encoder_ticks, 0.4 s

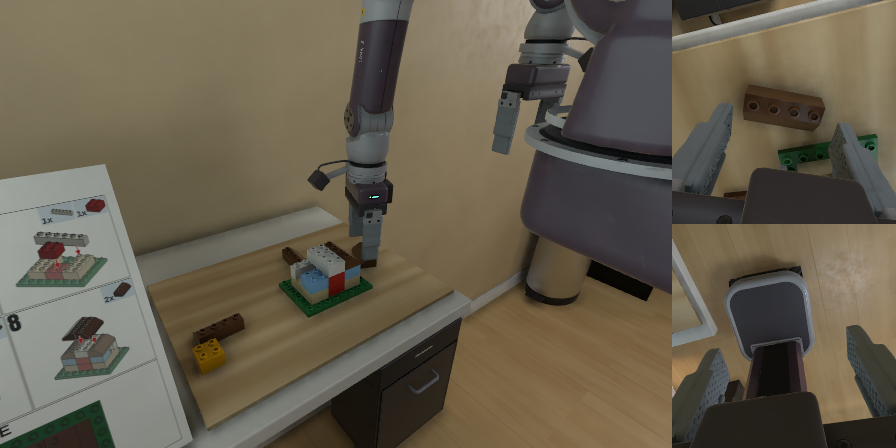R joints -15 14 20 127 0 20 15, 330 -115 229, 0 0 -100, 0 -100 0, 94. L joints -9 50 29 88 0 14 -99, 437 131 49, 0 0 -100, -95 30 0, 78. Torso joints 805. Base. Camera -39 471 379, 77 -45 -45, -51 -86 1
1874,2206,2273,3489,2047,2272,2223,94,1949,2615,2377,3045,2048,2205,923,78,805,0,0,2048

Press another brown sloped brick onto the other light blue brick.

1874,2206,2273,3490,2047,2272,2223,94,1948,2658,2381,3014,2049,2187,915,78,805,0,0,2048
